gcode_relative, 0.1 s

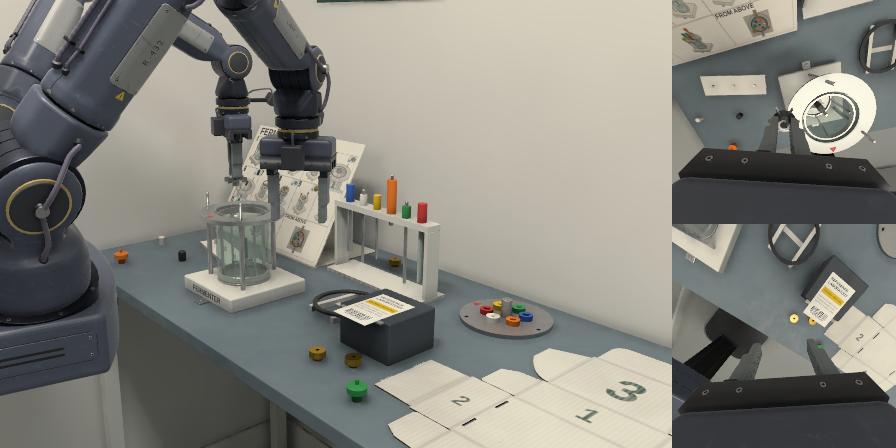R 462 -92 1002, 0 0 -100, 77 -64 0, 65. L 513 312 993, 0 0 -100, -13 -99 0, 15. Base. Camera -10 -1057 1290, 47 84 -27, 87 -49 0

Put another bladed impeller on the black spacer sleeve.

T2 G91 G1 X-5.9 Y-20.6 Z0.1 A0.0 B0.0 C0.0 S0.3
